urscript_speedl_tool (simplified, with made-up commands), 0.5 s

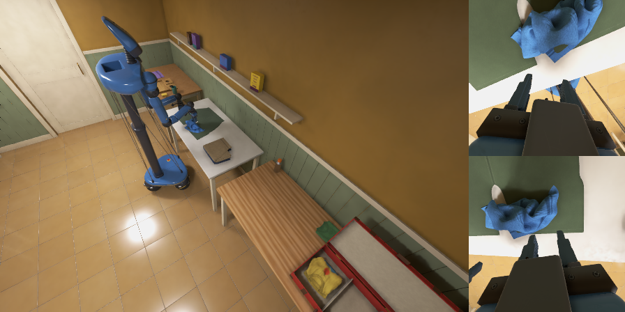R -421 1370 1828, 5 99 14, 69 7 -72, 38. L -583 1379 1955, 6 100 -7, 6 -7 -100, 54. Base. Camera 2364, 2 73 68, 100 -3 0

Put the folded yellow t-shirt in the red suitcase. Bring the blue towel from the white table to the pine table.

right: speedl(in_tool([0.070, 0.038, 0.081, -0.10, 0.08, -0.01]), a=5)
right: rq_move(153)
left: speedl(in_tool([0.010, 0.032, 0.099, 0.04, -0.07, 0.56]), a=5)
left: rq_move(167)
set_base([0.000, 0.000, 0.000])
